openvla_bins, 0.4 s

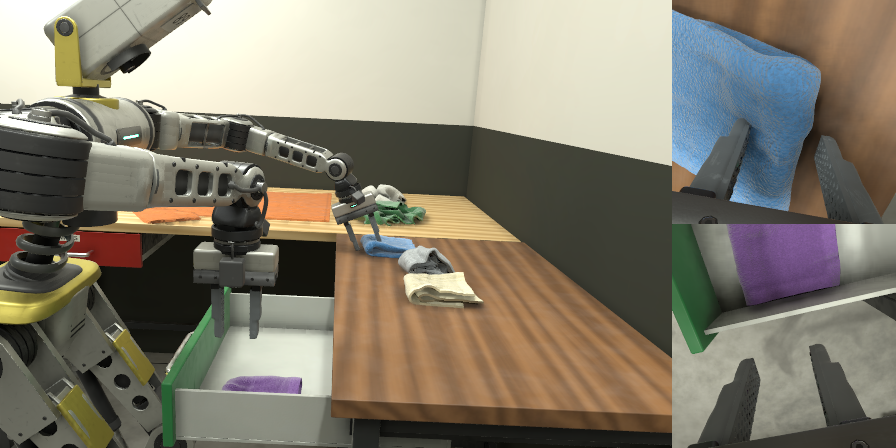R -143 150 784, -4 97 22, 100 4 0, 39. L 81 46 1414, 35 91 21, -94 34 7, 49. Base. Camera 1184, 5 -97 -22

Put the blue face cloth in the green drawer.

128 128 128 128 128 128 90 133 130 128 129 132 112 77 128 128 128
